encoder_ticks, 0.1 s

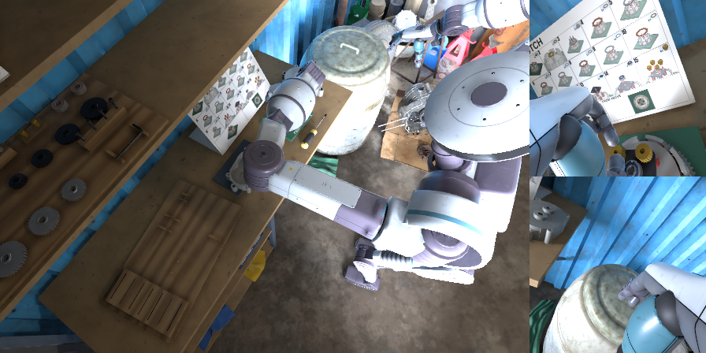R joints 62 140 -78 133 66 -11 48, 299 -654 152, 0 0 -100, 94 -35 0, 119, tips 21 -14 152, 30 130 154, 6 130 155. L joints 117 4 -100 94 54 -93 109, 696 -214 97, 0 2 -100, -96 -27 -1, 4, tips 24 -40 133, 27 -75 135, 8 -55 86. Torso joints 448. Base. Camera 324 556 1185, 23 -37 -90, -89 -44 -5
2758,3635,1155,3557,2796,1921,2595,119,21,-14,152,30,130,154,6,130,155,3374,2088,910,3121,2663,993,3283,4,24,-40,133,27,-75,135,8,-55,86,448,0,0,2048

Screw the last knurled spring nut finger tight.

2758,3634,1156,3556,2795,1919,2595,119,21,-14,152,30,130,154,6,130,155,3385,2165,896,3180,2634,1209,3026,0,24,-43,132,27,-72,133,8,-55,86,448,0,0,2048
